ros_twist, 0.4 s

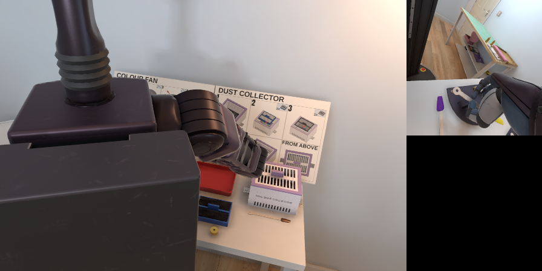R 349 -52 55, -1 1 -100, -23 97 2, 0, tips 15 30 91, 17 46 92, 6 37 53, -8 34 48, -18 31 46. Base. Camera -360 -62 722, 81 -22 -55, -23 -97 5

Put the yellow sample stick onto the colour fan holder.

twist: {linear: {x: 0.081, y: 0.165, z: -0.001}, angular: {x: 0.00, y: 0.02, z: -0.27}}
gripper: {position: 0.000}
thumb: {thumb_x: 0.000, thumb_y: 0.000, thumb_z: 0.000}
index: {index_x: 0.000, index_y: 0.000, index_z: 0.000}
middle: {middle_x: 0.000, middle_y: 0.000, middle_z: 0.000}
ring: {ring_x: 0.000, ring_y: 0.000, ring_z: 0.000}
little: {little_x: 0.000, little_y: 0.000, little_z: 0.000}
cmd_vel: {linear: {x: 0.000, y: 0.000}, angular: {z: 0.000}}
